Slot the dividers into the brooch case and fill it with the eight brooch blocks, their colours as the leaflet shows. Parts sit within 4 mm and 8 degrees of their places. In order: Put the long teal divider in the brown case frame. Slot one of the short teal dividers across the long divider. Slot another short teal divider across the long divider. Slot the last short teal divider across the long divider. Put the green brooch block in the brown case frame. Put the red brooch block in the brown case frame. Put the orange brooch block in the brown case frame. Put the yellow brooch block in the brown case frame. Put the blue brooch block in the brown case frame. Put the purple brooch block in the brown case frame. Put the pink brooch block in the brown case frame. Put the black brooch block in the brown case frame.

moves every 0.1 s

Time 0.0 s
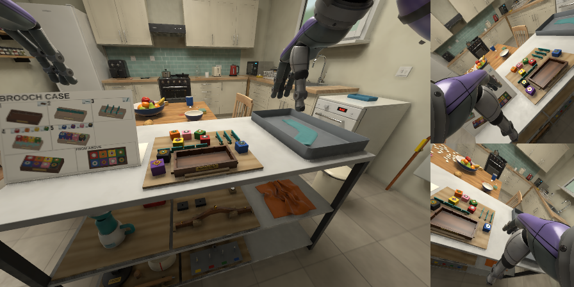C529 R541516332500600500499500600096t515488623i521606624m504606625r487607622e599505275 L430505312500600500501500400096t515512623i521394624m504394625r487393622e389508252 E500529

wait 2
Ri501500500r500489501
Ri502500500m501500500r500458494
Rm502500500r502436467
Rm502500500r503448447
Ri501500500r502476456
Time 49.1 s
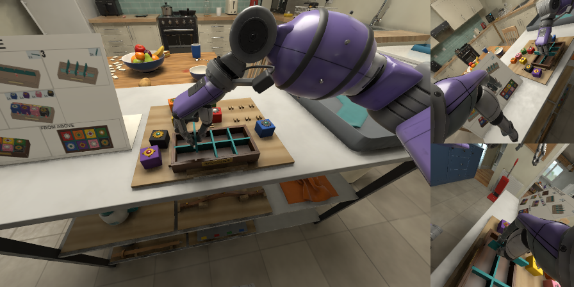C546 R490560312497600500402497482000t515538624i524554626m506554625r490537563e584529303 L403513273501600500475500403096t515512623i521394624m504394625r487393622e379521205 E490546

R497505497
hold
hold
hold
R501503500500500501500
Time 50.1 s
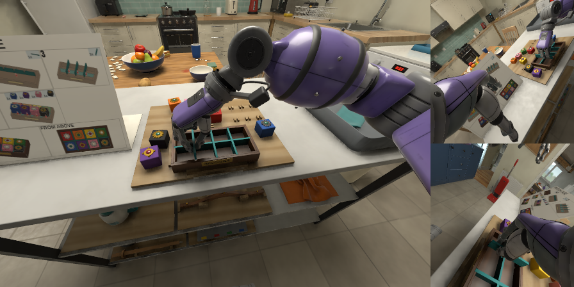C546 R489564311496600500402496482000t515539624i524554626m506554625r490537563e584532302 L403513273501600500475500403096t515512623i521394624m504394625r487393622e379521205 E490546

R500504500
R500503500
R500503500
R500503500
hold
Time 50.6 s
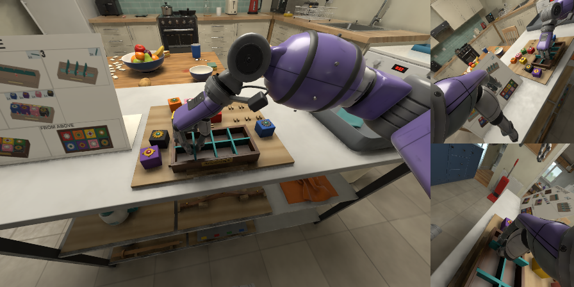C546 R489566311496600500402496482000t515539624i524554626m506554625r490537563e584533302 L403513273501600500475500403096t515512623i521394624m504394625r487393622e379521205 E490546

R500501500
hold
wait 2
R500503499
R500507499
R500508500
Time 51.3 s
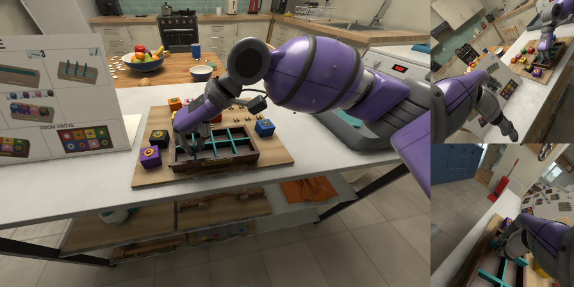C546 R489567311496600500402496482000t515539624i524554626m506554625r490537563e585534302 L403513273501600500475500403096t515512623i521394624m504394625r487393622e379521205 E490546

R500507500
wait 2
R500500500
hold
R500501500t501511496i499495498m500495497r500499501
R500503500t500504499i500498499m500498499
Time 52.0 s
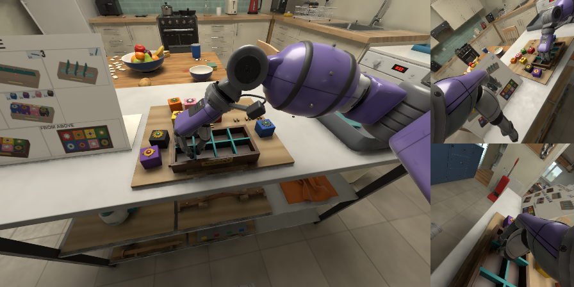C546 R489570311496600500402496482000t515538624i524554626m506554625r490537563e585535302 L403513273501600500475500403096t515512623i521394624m504394625r487393622e379521205 E490546

R500505500t500499500i500501500m500501500r500501500
R500504500t500499500i500501500r500501499
R500503500t500498500i499502500m500502500
Rt500498500i500502500m500502500
Rt500494500i500507500m500507500r500500501
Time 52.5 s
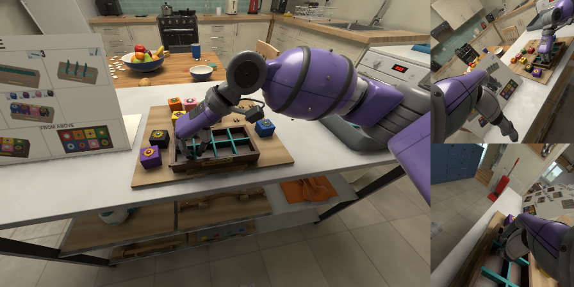C546 R489571311496600500402496482005t514536624i524556626m506556625r490537562e585536302 L403513273501600500475500403096t515512623i521394624m504394625r487393622e379521205 E490546

Rt500493500i500509500m500508500r500502502
R500498500t501495500r500502503
R500493500r500502502
R500487500i500501500
R500484500r500501501e500490501
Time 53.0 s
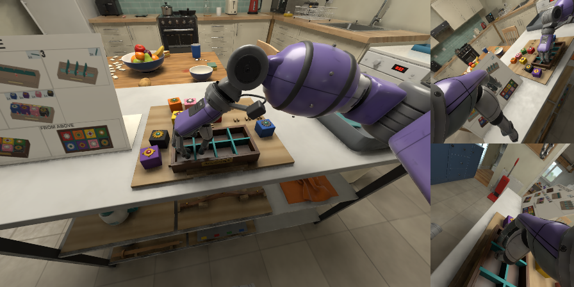C546 R489569311496600500402496482020t515530624i524565626m506564625r490539565e585534302 L403513273501600500475500403096t515512623i521394624m504394625r487393622e379521205 E490546

R500486500e499490501
R500492500499500500500e501495500
hold
hold
hold
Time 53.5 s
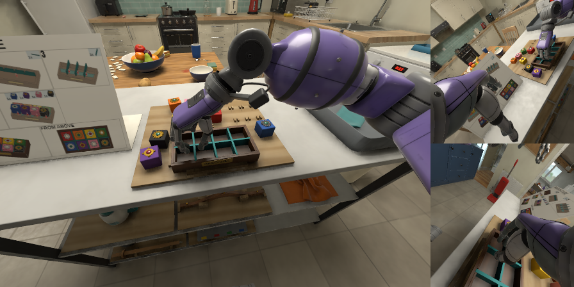C546 R489565311496600499402496482020t515529624i524565626m506564625r490540566e585532302 L403514273501600500475500403096t515512623i521394624m504394625r487393622e379522205 E490546

R501492503t500495500i500505500m500505500
R501485507500502500500t500489500i500510500m500511500
R501487512500508500500t500484500i500515500m500516500
R501493516500515500500t500482500i500517500m500518500
R502498517500518500500
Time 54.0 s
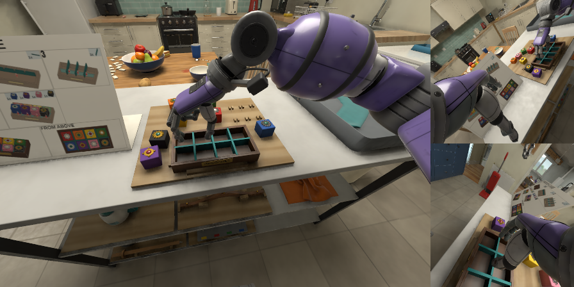C546 R489560317496600500400496498056t515512625i524582626m507583626r490540566e585529302 L403514273501600500475500403096t515512623i521394624m504394625r487393622e379522205 E490546

R502499517500519500500
R502499518500519500500
R502500518500519500500
R502501518500519500500e502493499
R502500518500518500500e499491500
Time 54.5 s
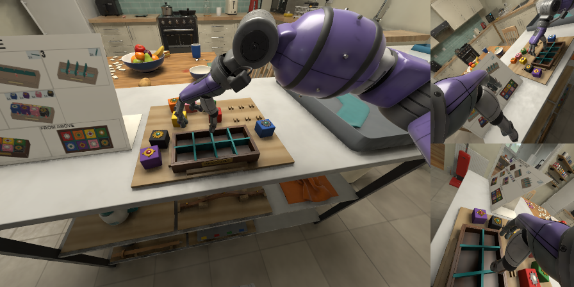C546 R490560327496600500406496533064t515507624i524586626m507586625r490540566e586527301 L403513273501600500475500403096t515512623i521394624m504394625r487393622e379522205 E490546

R502499518500519500500
R501500518500519500500
R502501518500519499500
R502500518500519499500
R502500518500519500500
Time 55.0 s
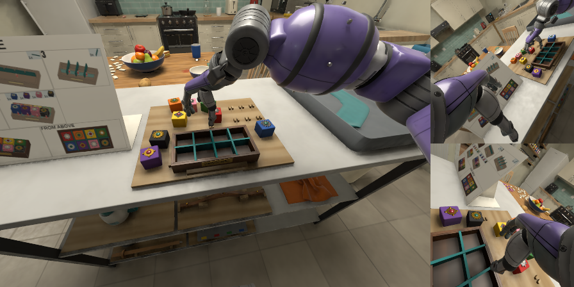C546 R491560337497600501424497564064t515507624i524586626m507586625r490540566e584524302 L403514273501600500475500403096t515512623i521394624m504394625r487393622e379522205 E490546

R502500517500519500500
R502500517500519500500
R501500518500519500500
R501500518500518499500e489493504
R502499518500518499500
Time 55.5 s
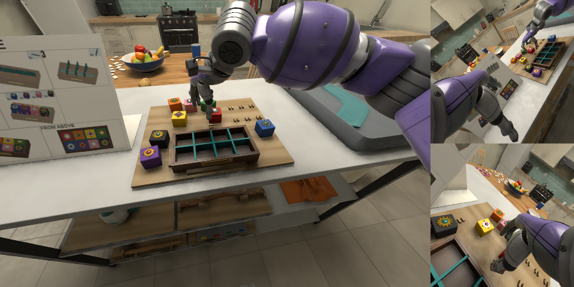C546 R492560347498600501451498587064t515507624i524586626m507586625r490540566e579522304 L403514273501600500475500403096t515512623i521394624m504394625r487393622e379522205 E490546

R502500518500519500500
R502500517500518500500
R502500518500519499500
R502500518500519499500
R502500518500519500500
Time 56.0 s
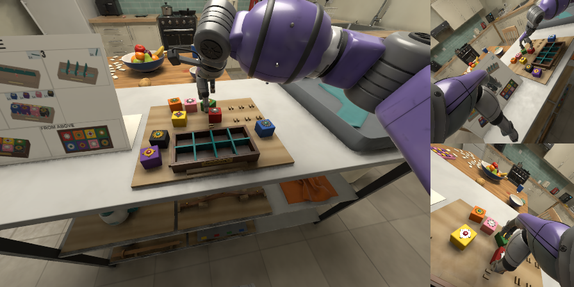C546 R493560357499600501485499599064t515507624i524586626m507586625r490540566e570521307 L403513273501600500475500403096t515512623i521394624m504394625r487393622e379522205 E490546

R502500518500519500500e480494504
R501500517500518499500
R501500518500519499500
R502500518500519500500
R502500517500518500500
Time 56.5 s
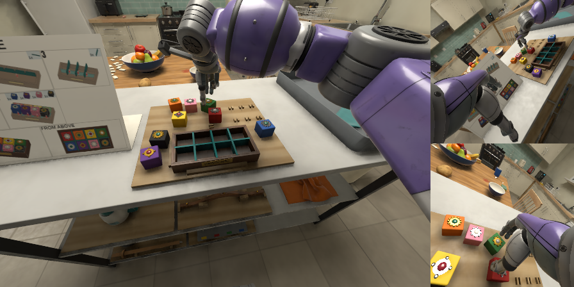C546 R494560366499600500518500598064t515507624i524586626m507587625r490540566e559519309 L403514273501600500475500403096t515512623i521394624m504394625r487393622e379522205 E490546

R501501517500518500500
R501503517500518499500
R501508514500518499500
R501512510500516500500
R501510505500510500500
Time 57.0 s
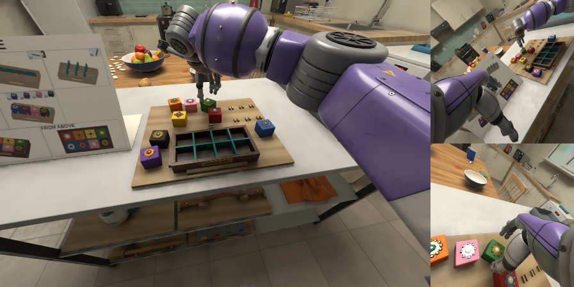C546 R495563373499600500549501587064t515507624i524586626m507587625r490540566e545521309 L403514273501600500475500403096t515512623i521394624m504394625r487393622e379522205 E490546

R500505502
R500502500
hold
hold
hold
R500504500500501500500t500506500i500497500m500495500
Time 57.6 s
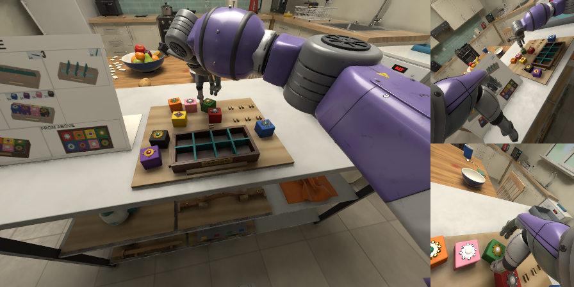C546 R495564374500600500552500586064t515507624i524586626m507587625r490540566e544521309 L403514273501600500475500403096t515512623i521394624m504394625r487393622e379522205 E490546

R500509500
R500512499500501500500t500506500i500497500m500495500
R500511499t500505500i500496500m500495500e502503500
R500508500i500496500m500495500
Rt500504500i500496500m500495500
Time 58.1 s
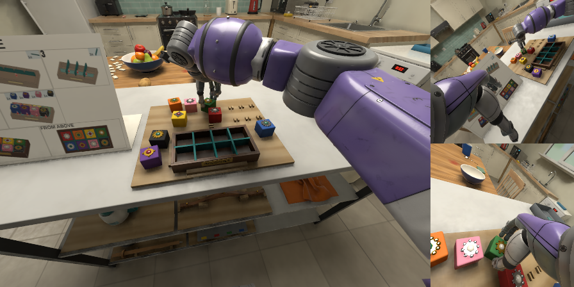C546 R495569374499600500553500585050t515515624i524581626m506579626r490540566e544523309 L403513273501600500475500403096t515512623i521394624m504394625r487393622e379521205 E490546

R500501500t500504500i500495500m500495500
Ri500495500m500495500
Rt500504500i500494500m500498500
Rt500499500i500494500m500500499
Rt500501500i500498500m500498500
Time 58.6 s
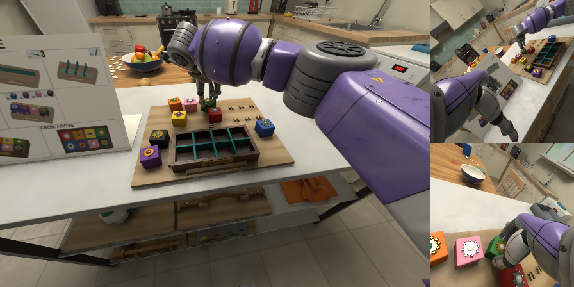C546 R495569374499600500553500585043t515517625i524575626m506575626r490540566e544523309 L403513273501600500475500403096t515512623i521394624m504394625r487393622e379521205 E490546

Rt500506499i500497499m500495499r500500499
R500499500t501514498i499495499m500493499r500500497
R500491500t501517497i499493498m500493498
R500480500500499500500r500500497
R501468498500495500500i499492498m499492497r500500497
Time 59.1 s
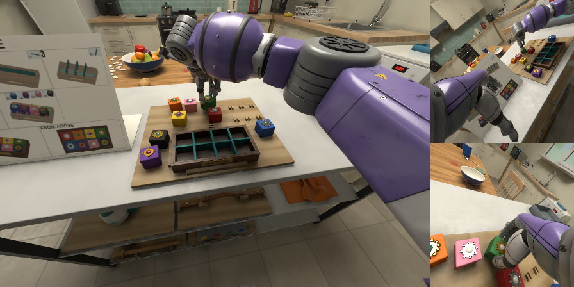C546 R495567374500600500553500585040t515518624i524574625m507574625r490540563e544521309 L403513273501600500475500403096t515512623i521394624m504394625r487393622e379521205 E490546

R504462493500490500500m499492498
R511471479500485500500r500500497e537483498
R519484465500482500500e554489496
R524495459500482500500r500501497
R525499457500481500500
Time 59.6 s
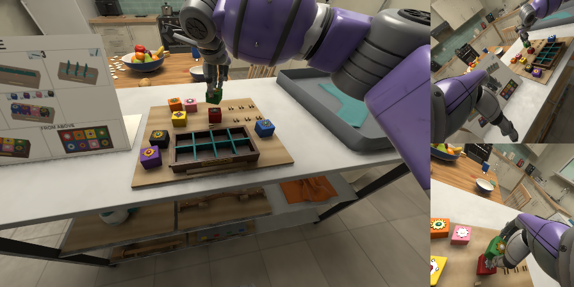C546 R501553363500600501531499595040t515518624i523573625m506573625r490540559e565515307 L403514273501600500475500403096t515512623i521394624m504394625r487393622e379522205 E490546

R524501456499481500500
R523501456498481500500r500501498
R524501457498481499500e546501480
R523501459499482500500
R518506467499485500500m500492498r500502499
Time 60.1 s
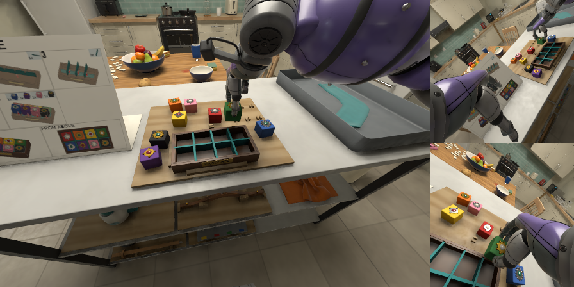C546 R514553339500600501495499600040t515518624i523573625m506573625r490542556e592518298 L403514273501600500475500403096t515512623i521394624m504394625r487393622e379522205 E490546

R512511478499489500500
R506510489499494500500
R502506496
hold
R500500500499500500500
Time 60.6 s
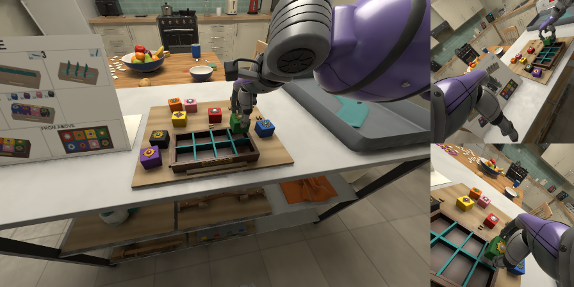C546 R519557331500600501482499598040t515518624i523573625m506573625r490544555e598520294 L403514273501600500475500403096t515512623i521394624m504394625r487393622e379522205 E490546

hold
hold
R500507500500499499500
R500514500501499498500
R500517500501499499500
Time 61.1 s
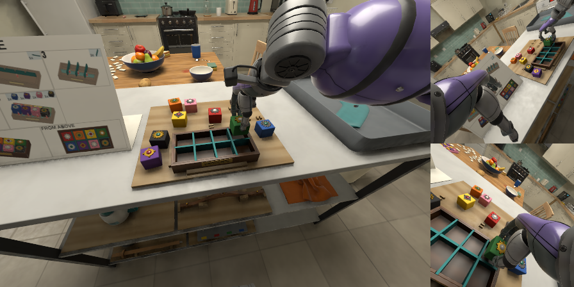C546 R519559331501600500481500598040t515518624i523573625m506573625r490544555e598522294 L403514273501600500475500403096t515512623i521394624m504394625r487393622e379522205 E490546

R500516499
R500515500
R500512500
R500507500
R500503500
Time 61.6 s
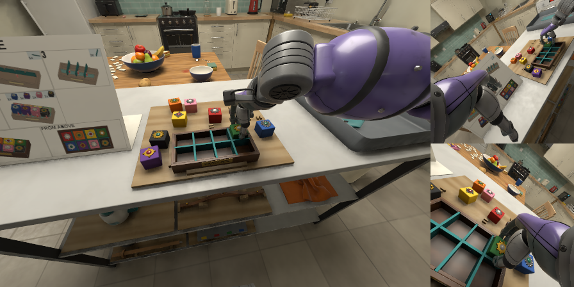C546 R519567331501600501480499598040t515518624i523573625m506573625r490544555e598525294 L403514273501600500475500403096t515512623i521394624m504394625r487393622e379522205 E490546

hold
hold
Rt500512498i500495499m500494498
R500501500t500504500i500498500m500498500
R500502500t500499500i500501500m500501500
R500502500t500499500i500501500m500501500
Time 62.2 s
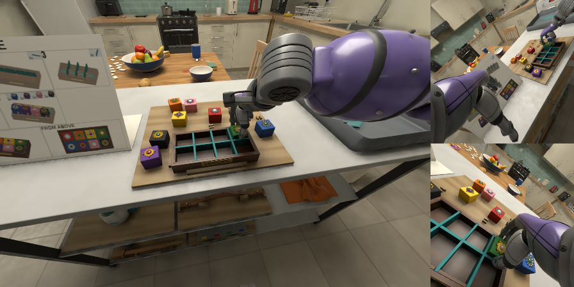C546 R519567331501600501480499598043t515516625i524574625m506574625r490544555e598526294 L403514273501600500475500403096t515512623i521394624m504394625r487393622e379522205 E490546

R500501500t500499500i500502500m500502500
R500499500t500498500i500503500m500503500
R500492500t500495500i500507500m500508500r500499502e499492500
R498484503t500491500i500512500m500512500r500498505
R492482513500502500500t500493500i500509500m500509500r500497506
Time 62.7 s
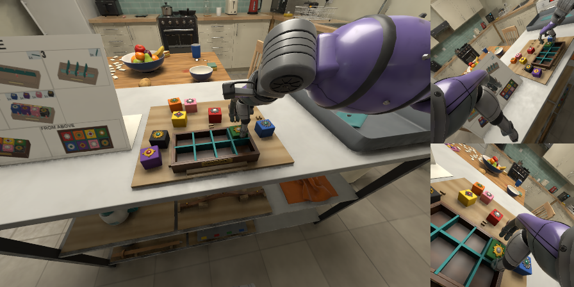C546 R518563332501600501480499598059t515510625i524583625m506584625r490542559e598523294 L403514273501600500475500403096t515512623i521394624m504394625r487393622e379522205 E490546

R484485525500504500500r500498507
R478492535500504500500r500499505
R475498539500505501500r500500504
R475500539500505501500e465498517
R476501538500505501500e467497514
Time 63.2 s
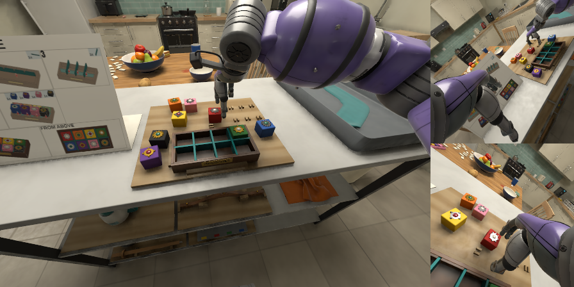C546 R507560349501600499488501599064t515507625i524586625m506586625r490540565e582521303 L403513273500600500475500403096t515512623i521394624m504394625r487393622e379522205 E490546

R482507528501504500500
R489513517501503500500
R495512508
R499506503
R500502500
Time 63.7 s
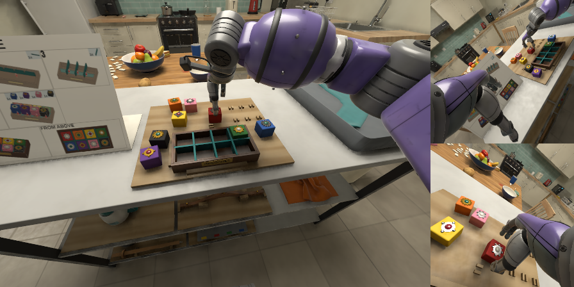C546 R501564358500600500493500600064t515507625i524586625m506586625r490541566e574522306 L403513273501600500475500403096t515512623i521394624m504394625r487393622e379522205 E490546

hold
hold
R500505500t500502500i500497500m500497500
R500510500t500504500i500494500m500495500
R500512501m500495500
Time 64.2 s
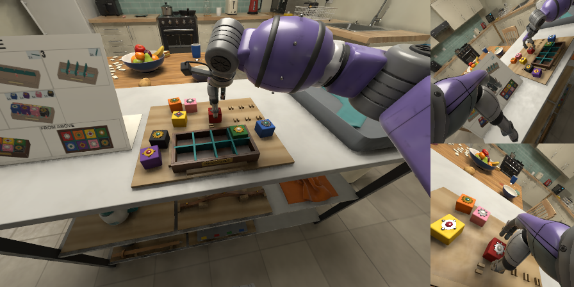C546 R501567358500600500493500600058t515509625i524582625m506583625r490541566e574524306 L403513273501600500475500403096t515512623i521394624m504394625r487393622e379522205 E490546

R500511501t500504500i500495500m500495500
R500508500t500504500i500495500m500495500
Rt500504500i500495500m500495500
R500501500t500504500i500495500m500495500
Rt500504500i500495500m500495500
